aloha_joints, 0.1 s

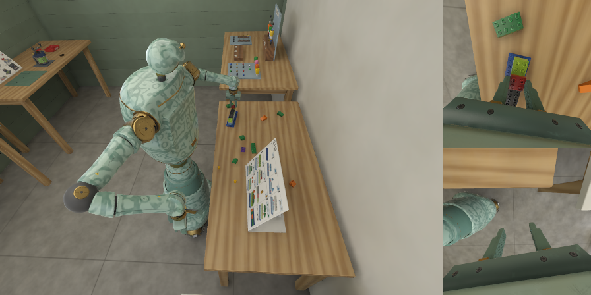R joints 37 95 -62 126 -126 74 166, 283 -432 178, 0 -1 -100, 48 -88 1, 50. L joints -40 51 34 102 89 -95 115, 213 570 94, 1 0 -100, 99 11 1, 31. Torso joints 393. Base. Camera 582 -706 1087, -24 62 -74, 95 32 -3
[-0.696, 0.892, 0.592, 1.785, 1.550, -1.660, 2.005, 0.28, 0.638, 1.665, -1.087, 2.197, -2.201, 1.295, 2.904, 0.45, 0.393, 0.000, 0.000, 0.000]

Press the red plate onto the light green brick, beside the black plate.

[-0.691, 0.890, 0.587, 1.780, 1.544, -1.654, 2.001, 0.00, 0.638, 1.665, -1.088, 2.197, -2.201, 1.295, 2.904, 0.45, 0.393, 0.000, 0.000, 0.000]
